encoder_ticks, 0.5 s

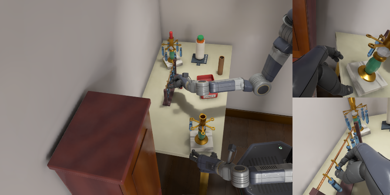R joints -18 29 16 66 -66 -61 139, 659 -293 90, 83 -15 -54, -17 -98 0, 0, tips 15 36 125, 16 57 126, 7 44 71, -9 40 63, -21 39 57. L joints 59 33 -65 75 85 -54 -9, 548 155 72, -4 -77 -64, -99 12 -9, 76, tips 15 -1 125, 24 -92 126, 6 -92 125, -10 -40 66, -21 -39 60. Torso joints 585. Base. Camera 724 829 1215, 5 -68 -73, -99 5 -11
1841,2377,2233,2794,1299,1354,3626,0,15,36,125,16,57,126,7,44,71,-9,40,63,-21,39,57,2724,2421,1310,2897,3013,1430,1944,76,15,-1,125,24,-92,126,6,-92,125,-10,-40,66,-21,-39,60,585,0,0,2048

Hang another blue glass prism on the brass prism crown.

1841,2380,2233,2800,1303,1350,3617,0,15,42,123,16,52,124,7,44,69,-10,41,61,-21,40,55,2724,2421,1310,2898,3013,1430,1944,76,15,-1,125,24,-91,126,7,-92,126,-10,-40,66,-21,-39,60,585,0,0,2048
